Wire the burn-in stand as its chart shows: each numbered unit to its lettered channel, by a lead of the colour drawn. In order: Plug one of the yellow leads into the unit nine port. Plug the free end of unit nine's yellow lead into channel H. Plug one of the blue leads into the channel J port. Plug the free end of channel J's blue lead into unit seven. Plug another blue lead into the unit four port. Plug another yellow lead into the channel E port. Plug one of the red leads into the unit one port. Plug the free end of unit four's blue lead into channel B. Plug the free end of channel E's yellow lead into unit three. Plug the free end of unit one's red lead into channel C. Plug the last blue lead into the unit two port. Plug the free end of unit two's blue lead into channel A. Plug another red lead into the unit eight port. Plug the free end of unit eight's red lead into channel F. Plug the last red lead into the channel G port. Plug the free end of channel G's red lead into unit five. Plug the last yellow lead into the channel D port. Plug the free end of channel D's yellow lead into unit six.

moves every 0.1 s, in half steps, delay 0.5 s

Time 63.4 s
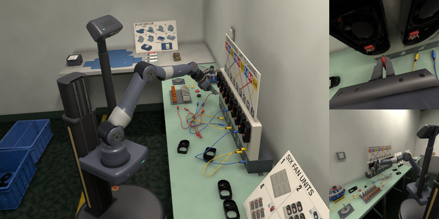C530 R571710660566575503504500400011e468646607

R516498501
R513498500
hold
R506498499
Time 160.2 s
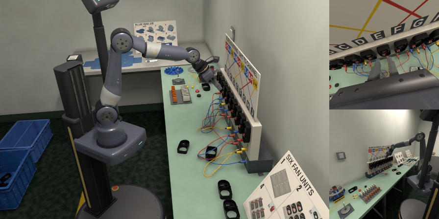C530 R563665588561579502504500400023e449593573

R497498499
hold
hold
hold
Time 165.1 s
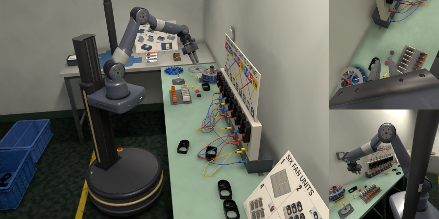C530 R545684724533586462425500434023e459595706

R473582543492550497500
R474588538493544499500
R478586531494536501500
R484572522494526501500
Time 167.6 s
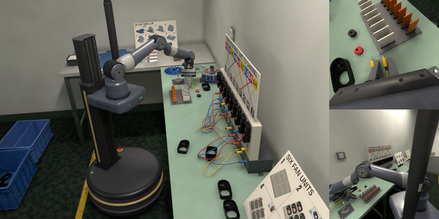C530 R532736744488578438402500519023e482647736

hold
hold
hold
hold
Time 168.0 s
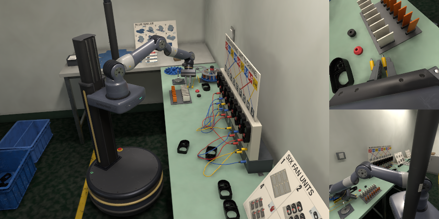C530 R532736745488577438402500519012e482648736

R501482502
R503456505502498499500
R504422507500492500500
R505400509497486499500
R507384505494478501500
R508368503491468500500
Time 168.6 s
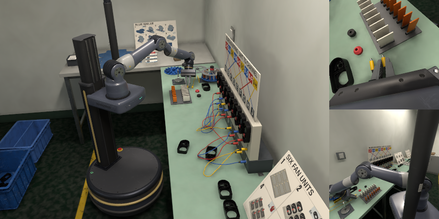C530 R532736745488577438402500519010e482648736

R508366498491464500500
R508364498491464500500
R509366500490466498500
R509368500490466498500
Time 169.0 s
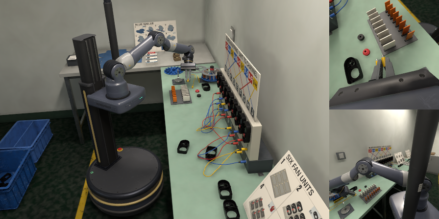C530 R533722746492577437401500513010e479639735

R510368502489464497500
R510368502489464497500
R510366502491464496500
R510366502493464495500
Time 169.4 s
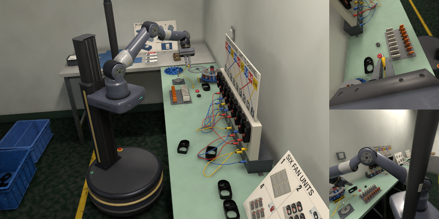C530 R535693746509573433401500487010e471622733

R511366503493464495500
R510366502491464496500
R512366501492462493500
R511370495494462492500
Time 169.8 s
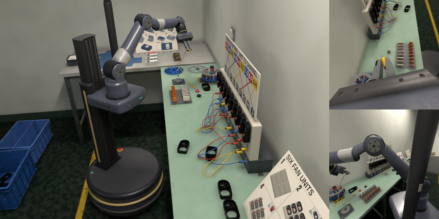C530 R537663747529568432408500461010e461608728

R512378471495460494500
R517392442495458494500
R519422409497460495500
R518456390500466496500
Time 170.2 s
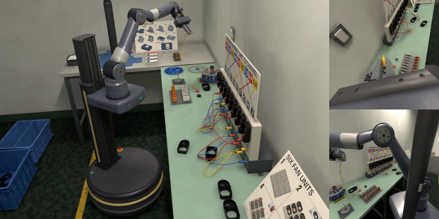C530 R539634748549563439422500437010e453599722

R517482379501470497500
R516498377500474500500
R516504373500476500500
R515506376501476502500
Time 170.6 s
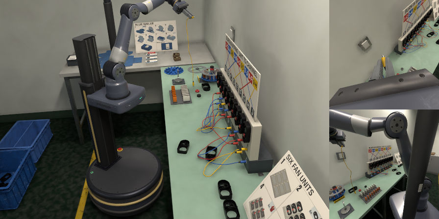C530 R542608741568557455445500416010e443588710

R515512376501476502500
R514520374501478502500
R513536381499480503500
R512552386499482503500
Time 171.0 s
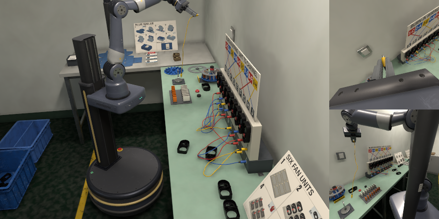C530 R547602716578555472467500406010e429580689

R511570393500486504500
R509584403500490509500
R508596415498492510500
R506606423500494509500
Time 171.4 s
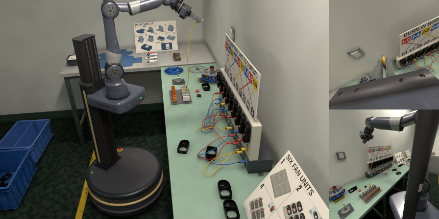C530 R550606689582556487484500401010e420579681

R504610428501496511500
R505610430499498512500
R505612430498498510500
R505614430498498510500
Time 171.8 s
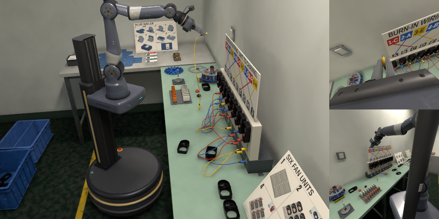C530 R553620666580560497496500400010e423579679

R505612430501498511500
R505612430501496511500
R503608431498496510500
R501608432498498510500
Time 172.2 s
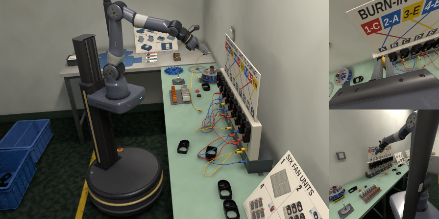C530 R555644650575566500499500400010e434581674

R503592440499498507500
R502576452499498507500
R501554466
R499532480499500503500
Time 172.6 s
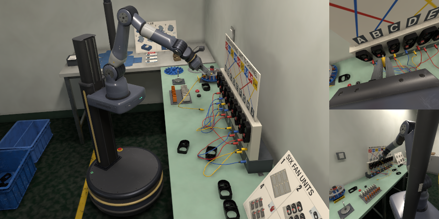C530 R557669634570571502502500400010e449587664

R497516490
R498504496
hold
hold
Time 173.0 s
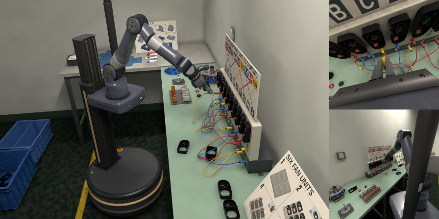C530 R558690621565576503504500400010e461596653

hold
hold
hold
hold
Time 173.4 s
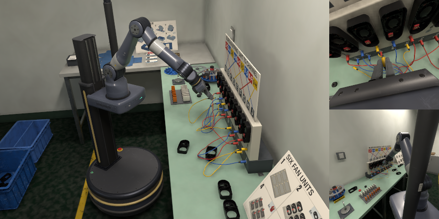C530 R558695618564577502504500400010e463599650

hold
R500516500
R504538498
R509560495
R512576494
R514584493500500500500
R513584491
R517570476
R521552462
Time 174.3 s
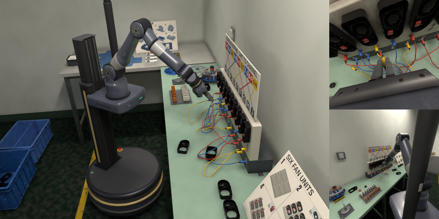C530 R559700618564577502504500400010e465601649

R527534461500500500500
R530524467
R528512479
R521506489
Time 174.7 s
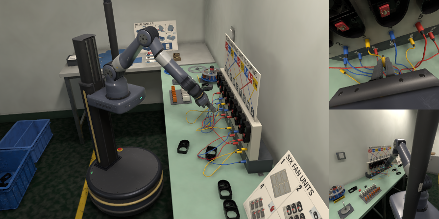C530 R562717616564577503504500400010e474612644

R514500497
R506500499
hold
hold
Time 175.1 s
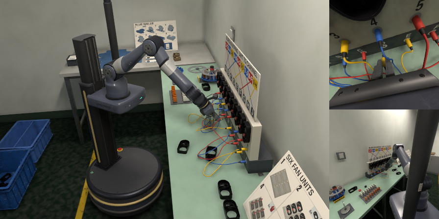C530 R568727608564577503505500400010e480623638

hold
hold
hold
R504498500
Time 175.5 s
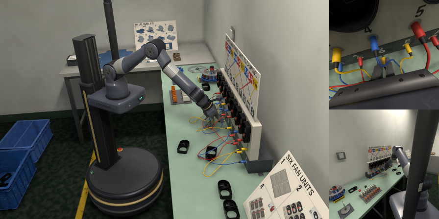C530 R572728606564577503504500400010e482626638

R509498500
R510498502
R512498501
R512498501
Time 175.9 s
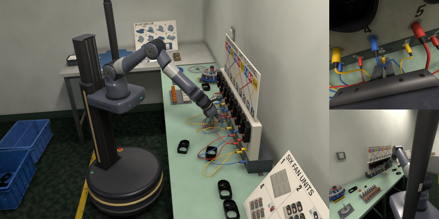C530 R572728606564577503504500400010e482626638

R513498500
R516498501
R519498502
R518498500
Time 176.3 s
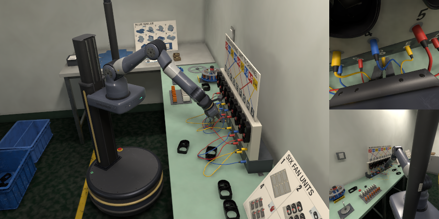C530 R574728606564577503504500400010e483627638

hold
hold
R504496500
R500496500499500498513
